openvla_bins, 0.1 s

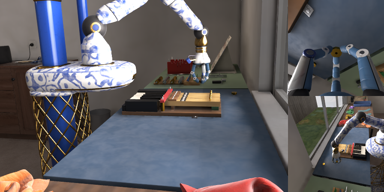R 307 -84 1563, 6 97 23, -5 -23 97, 21, tips 0 -18 146, 17 10 146, -15 10 146. Base. Camera 1137, -5 -97 -23

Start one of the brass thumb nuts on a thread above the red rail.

119 125 122 125 107 123 12 128 128 128 128 128 128 128 128 128 128 128 128
